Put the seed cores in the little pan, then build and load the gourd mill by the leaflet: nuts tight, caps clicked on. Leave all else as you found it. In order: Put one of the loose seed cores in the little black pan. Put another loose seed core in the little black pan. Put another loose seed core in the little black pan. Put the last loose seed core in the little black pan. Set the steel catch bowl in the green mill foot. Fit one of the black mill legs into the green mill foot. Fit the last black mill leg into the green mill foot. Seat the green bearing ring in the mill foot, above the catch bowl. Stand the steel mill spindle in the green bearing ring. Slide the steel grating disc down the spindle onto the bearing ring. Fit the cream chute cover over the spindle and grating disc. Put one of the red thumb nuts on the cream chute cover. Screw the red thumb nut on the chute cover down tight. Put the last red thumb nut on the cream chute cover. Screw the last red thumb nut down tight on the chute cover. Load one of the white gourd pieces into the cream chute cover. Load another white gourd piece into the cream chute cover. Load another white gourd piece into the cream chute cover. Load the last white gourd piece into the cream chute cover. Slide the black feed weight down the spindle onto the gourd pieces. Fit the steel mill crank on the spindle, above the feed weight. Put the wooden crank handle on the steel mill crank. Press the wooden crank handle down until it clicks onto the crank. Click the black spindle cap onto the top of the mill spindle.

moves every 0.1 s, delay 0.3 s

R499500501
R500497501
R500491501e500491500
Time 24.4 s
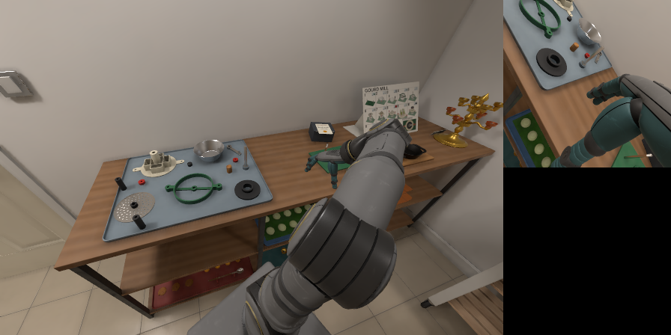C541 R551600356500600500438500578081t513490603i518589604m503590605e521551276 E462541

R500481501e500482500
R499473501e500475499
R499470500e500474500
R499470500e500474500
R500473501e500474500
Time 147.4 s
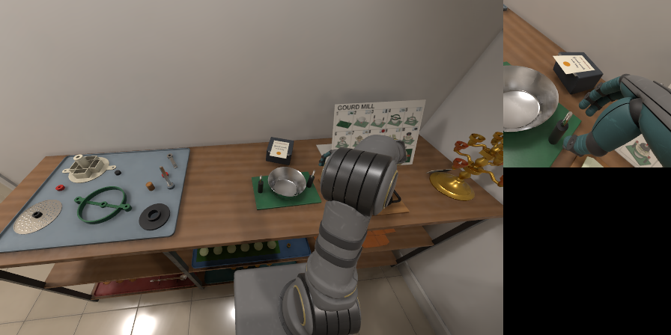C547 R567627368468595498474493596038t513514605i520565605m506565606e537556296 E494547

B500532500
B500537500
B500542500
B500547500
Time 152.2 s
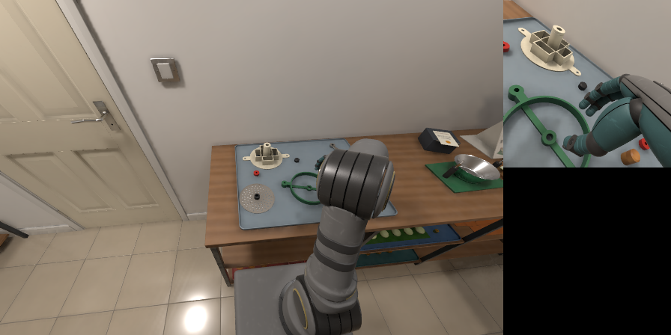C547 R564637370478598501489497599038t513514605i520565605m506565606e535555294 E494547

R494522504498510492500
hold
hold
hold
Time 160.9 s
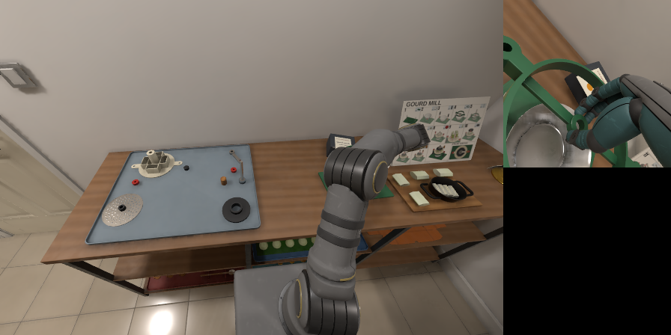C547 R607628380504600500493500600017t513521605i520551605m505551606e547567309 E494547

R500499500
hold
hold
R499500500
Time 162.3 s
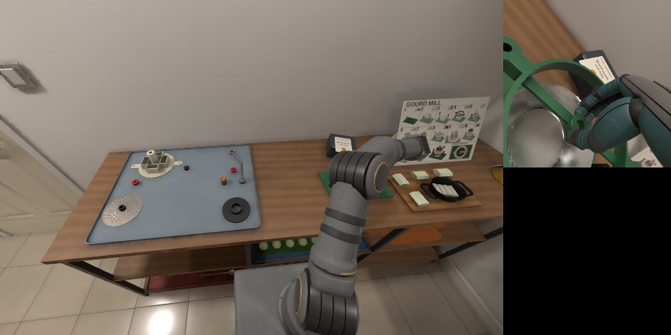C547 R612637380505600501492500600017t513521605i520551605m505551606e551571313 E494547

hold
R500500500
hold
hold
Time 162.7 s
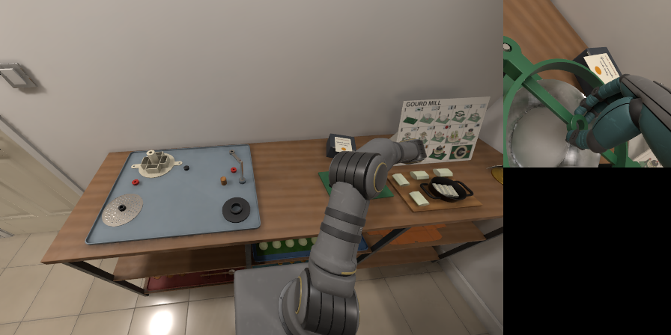C547 R612640380505600501492500600017t513521605i520551605m505551606e551572313 E494547

R500504500
R500508500
R500512499
R500512499
R499508500
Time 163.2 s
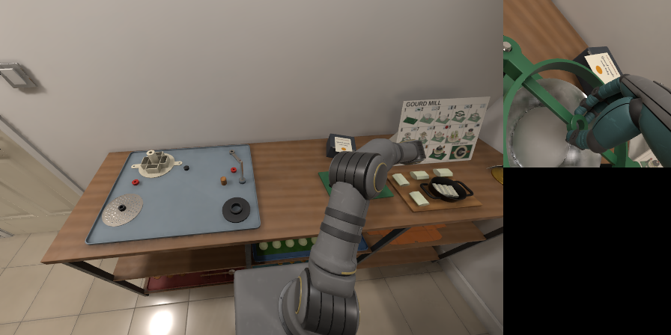C547 R612641380505600501492500600017t513521605i520551605m505551606e551572313 E494547

Rt500518495i498493498m500490495
R500500500500500499500
hold
R500500500
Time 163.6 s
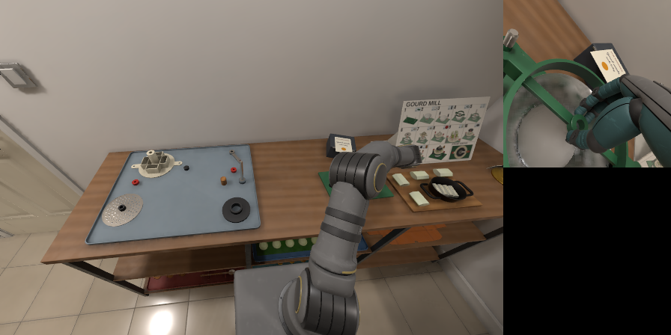C547 R612645380505600501492500600017t513521605i520551605m505551606e552573314 E494547

R500501500t500514496i499495498m499492496
R500500500t500505499i500498499m499497499
Rt500499500i500501500m500501500
R500499500t500499500i500501500
Rt500498500i500502500m501502500
Rt500498500i500503500m500502500
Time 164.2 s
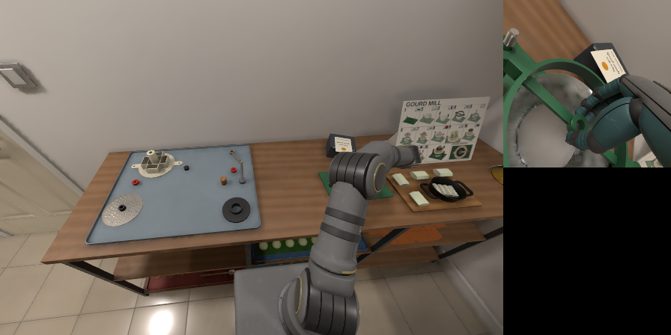C547 R612645380506600501492500600020t513519605i520552605m506552606e552573314 E494547

Rt500495500i500508500m500507500
Rt500494499i500510500m499511499
Rt500497500m499509500
Rt500500499m499505500
R500495500t500501500
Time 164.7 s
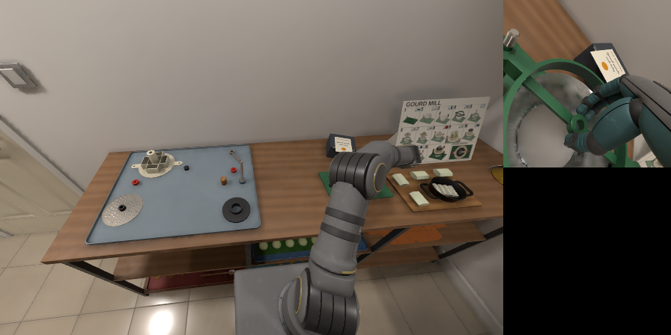C547 R612645380506600501492500600029t513516605i520557605m506557606e552573314 E494547

R499481500t500501500
R493468500500498500500t500505500i500496500m500495499
R478461501500494501500t500504500i500499500m500498499
R461462502500488501500t500501500m500499500e479481487
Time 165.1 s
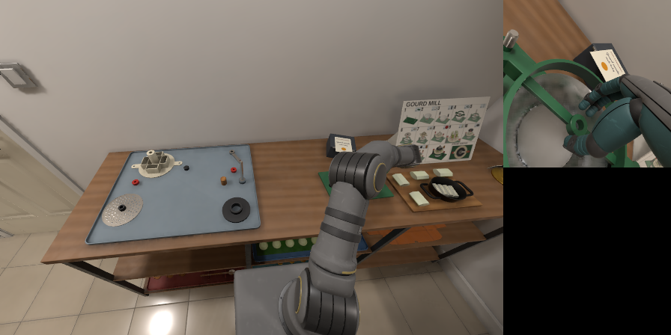C547 R612644380506600501492500600037t513514604i520563605m505564606e552573314 E494547

R447467502499484501500t500501500i500499500m500500501
R438472502499481501500t500506499i500496499m500497499
R434476501499480501500t500502500i500497500m500497500
R433478501500479501500t500504500m500497499
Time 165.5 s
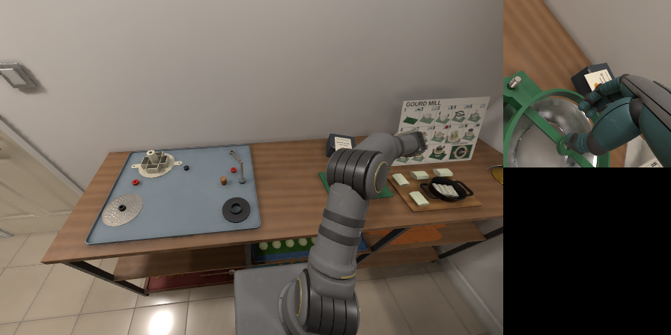C547 R603631380505600501483500599032t513517604i520562605m505562605e548568310 E494547

R431482502499478501500t500498501i500501501m500500501
R431486502499478501500t500502500i500499500m500499500
R430491502499478501500t500499500i500499500
R430496502499478502500e485494489
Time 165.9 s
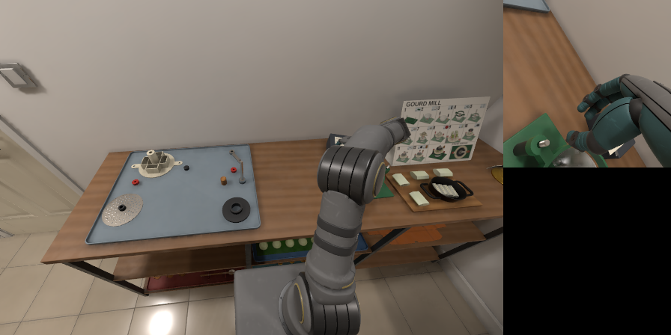C547 R581623380504600502461500592025t513521604i520559605m505559605e539560303 E494547

R430498502499478502500e485496493
R430500502499478501500e485498496
R430500502499478501500
R430500502499478501500
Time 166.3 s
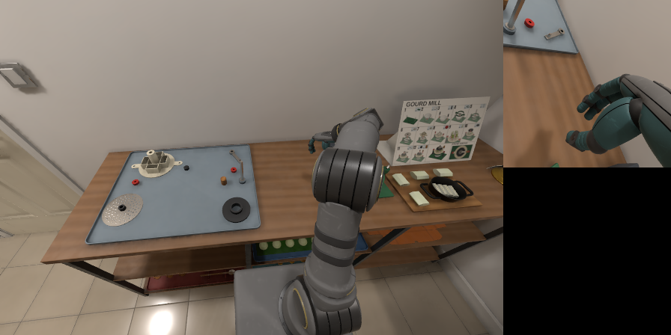C547 R557620381503600502438500578026t513520604i520558605m505558605e534556297 E494547

R430499503499478501500
R430499503499478501500
R430500502499478501500
R430502502499478501500
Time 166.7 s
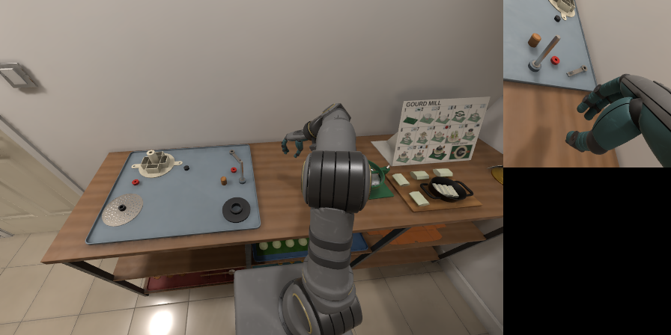C547 R532620382502600501420500559026t513520604i520558605m505558605e529556296 E494547

R431505502499479501500
R434510502499480501500e479516516
R442516502500482501500
R455518501500486501500
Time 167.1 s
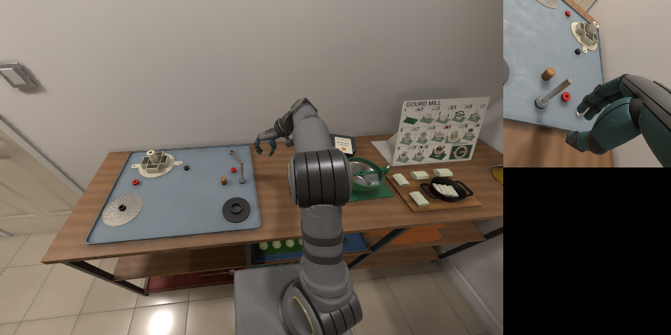C547 R508620382501600501407501536026t513520604i520558605m505558605e525558299 E494547

R474513501500492501500
hold
hold
hold
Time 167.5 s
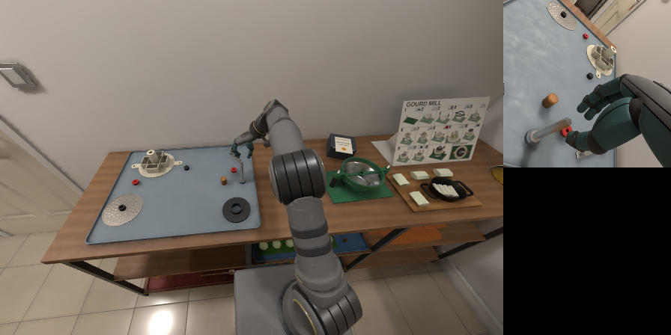C547 R489625383500600500401500517026t513520604i520558605m505558605e518563304 E494547

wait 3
R501499500
hold
hold
R502507500500499500500
R502515500
R502521500
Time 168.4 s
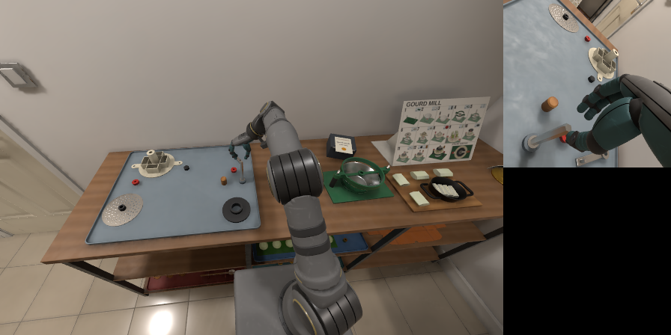C547 R487626383500600500401500515026t513520604i520558605m505558605e517565305 E494547

R501520500t500502500i500497500m500498500
R501515500t500505500i500495500m500496500
R500508500m500496500
Rt500504500i500495500m500495500
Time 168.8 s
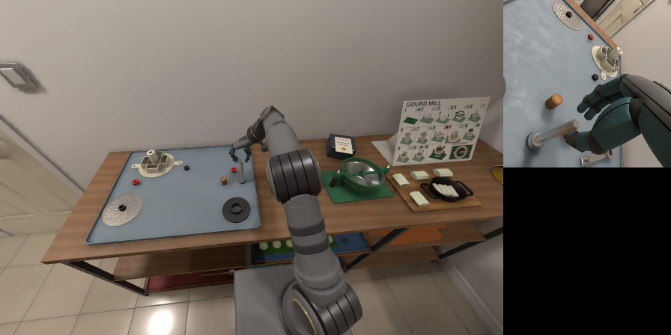C547 R487631383500600500401500514026t513520604i520558605m505558605e517565306 E494547

Rt500504500i500495500m500495500
R501500500i500495500m500495500
Rt499504500i500495500m500495500
Rt499504500i500495500m500495500
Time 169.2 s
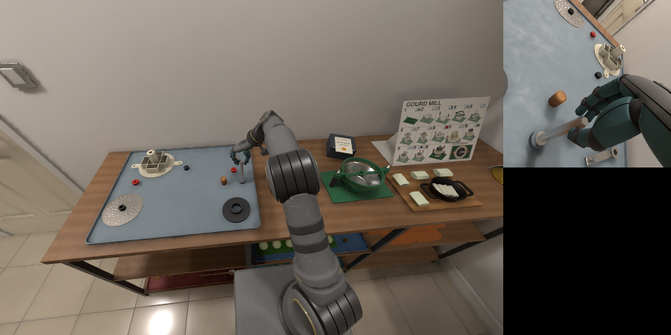C547 R487634383500600500401500514015t513525604i520553605m505553605e517566307 E494547

Rt500499500m500495500
Rt500499500i500500499m500495500
Rt500504499i500497499m500499499
Rt501511498i499496499m500499499
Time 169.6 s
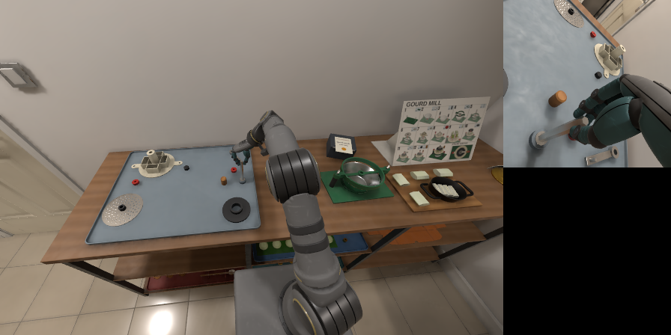C547 R487634383500600500401500514008t513527605i520548606m505547605e517566307 E494547

R501498500t501514496i499494498m500498498
R501491500t501511497
R503482500t501510497i499492498m500495498
R511475499500502500500i498492498
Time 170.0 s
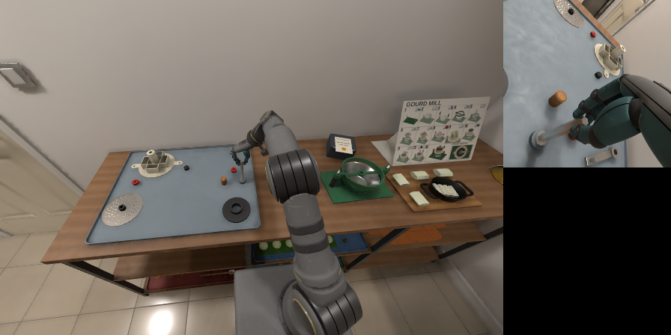C547 R487634383500600500401500514006t513528605i520548606m505546605e517566307 E494547

R521473498500504500500
R526478496500506500500t502512496i498492497
R526484496500506500500t502513495m499495497
R517491497t502515495i498491496m499494497
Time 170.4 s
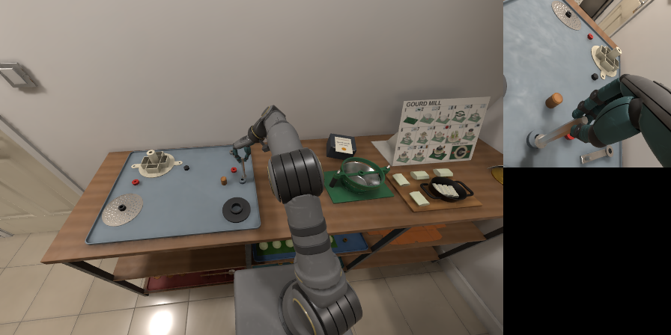C547 R489628383500600500401500516005t512529605i521547606m506546605e518565306 E494547

hold
R503498500t502514495
hold
hold
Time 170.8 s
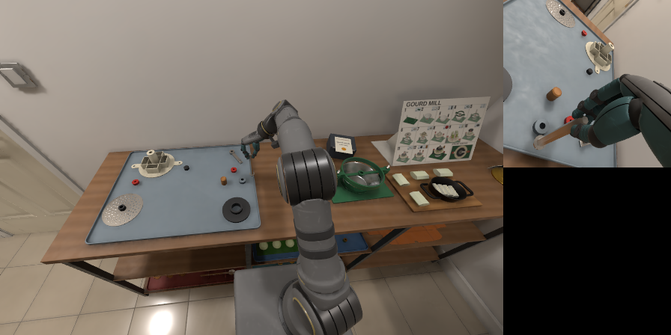C547 R497623381500600500402500521004t512529604i521546606m506545605e521561302 E494547

R514493503500506500500
R529486506500512500500
R546478509501518501500
R554474510501522501500e511492492
